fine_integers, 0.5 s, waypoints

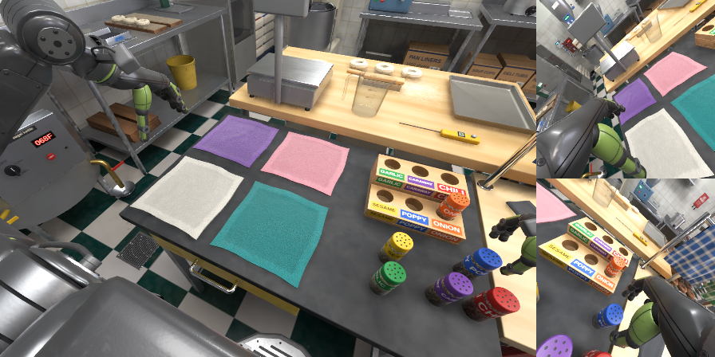R 472 -315 971, 0 0 -100, 100 -2 0, 64, tips 15 7 125, 24 86 125, 7 86 125, -10 41 66, -21 39 59. L 380 415 1128, 0 0 -100, -100 0 0, 96, tips 15 12 123, 21 -106 124, 4 -106 125, -13 -107 122, -28 -104 102. Base. Head 25 48. Camera 93 34 1411, 61 28 -74, 42 -91 0
47169,-31502,97144,22370,22023,44,6395,1525,713,12461,2387,8596,12533,654,8621,12520,-987,4051,6579,-2127,3853,5950,37957,41501,112792,22198,-22197,-13,9600,1502,1195,12310,2112,-10563,12425,402,-10617,12530,-1256,-10692,12154,-2815,-10436,10223,0,0,0,4359,8381

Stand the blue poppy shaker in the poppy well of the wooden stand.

47307,-31456,95688,22226,22208,-55,6456,1534,729,12451,2392,8685,12527,656,8602,12517,-988,4051,6579,-2103,3855,5964,37970,41538,112780,22190,-22199,-15,9600,1501,1195,12310,2112,-10563,12425,402,-10616,12531,-1257,-10692,12153,-2816,-10435,10223,45,52,9,4364,8380
